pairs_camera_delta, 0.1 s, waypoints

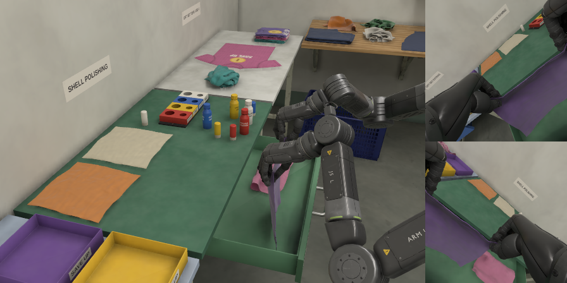R 213 -3 1240, -19 83 53, -96 -27 8, 0, tips 15 36 124, 21 48 125, 4 47 125, -13 47 122, -27 49 109. L 156 94 1077, -18 81 56, 90 36 -24, 0, tips 14 -41 125, 21 -53 126, 4 -51 126, -13 -47 122, -28 -49 110. Base. Camera 1553, -1 -87 -50

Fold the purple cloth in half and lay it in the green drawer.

R: position x=-16 y=+15 z=+12 rotation rx=+0.0 ry=-0.4 rz=+0.5 thumb thumb_x=+1 thumb_y=+13 thumb_z=-4 index index_x=-1 index_y=-7 index_z=-2 middle middle_x=+0 middle_y=-4 middle_z=-2 ring ring_x=+0 ring_y=+0 ring_z=+0 little little_x=+0 little_y=+0 little_z=+0 | L: position x=-13 y=+18 z=+15 rotation rx=+0.0 ry=-0.1 rz=+0.1 thumb thumb_x=+2 thumb_y=-16 thumb_z=-6 index index_x=+0 index_y=+11 index_z=-4 middle middle_x=+0 middle_y=+5 middle_z=-2 ring ring_x=+0 ring_y=+0 ring_z=+0 little little_x=+0 little_y=+0 little_z=+0 | base forward=+0 left=+0 turn_left=+0.0
